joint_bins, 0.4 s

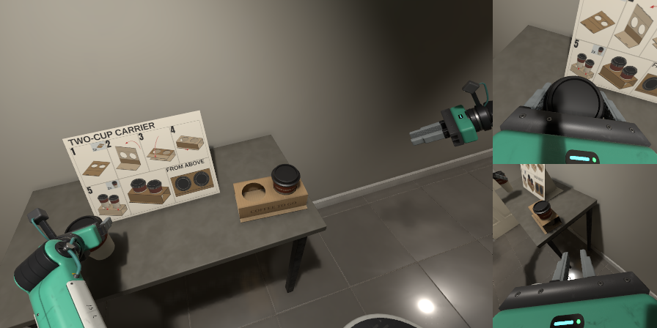R joints 19 60 -6 135 -108 69 7, 509 -258 221, 59 52 -62, 65 -76 -1, 22. L joints 53 56 -34 55 -100 49 -25, 789 654 135, 78 -9 -62, -11 -99 1, 92. Torso joints 595. Base. Camera 278 420 689, 63 -32 -71, -50 -86 -6

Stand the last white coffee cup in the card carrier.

128 128 128 128 128 128 128 52 125 130 129 140 135 134 123 195 128 128 128 128
